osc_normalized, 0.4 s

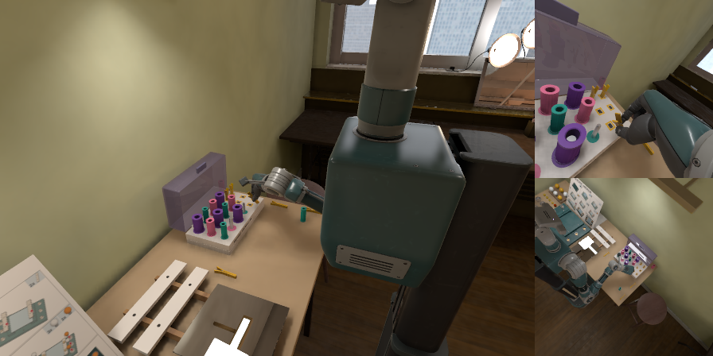R 431 -364 100, 34 -14 -93, 49 -82 31, 0, tips 15 36 125, 16 55 126, 6 44 67, -10 41 59, -21 41 53. Base. Camera 66 455 687, 31 -81 -49, -94 -35 -1

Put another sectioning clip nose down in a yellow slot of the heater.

[0.151, -0.172, 0.061, 0.251, -0.267, -0.253, 1.00, 0.000, 0.000, 0.000, 0.000, 0.000, 0.000, 0.000, 0.000, 0.000, 0.000, 0.000, 0.000, 0.000, 0.000, 0.000, 0.000, 0.000, 0.000]
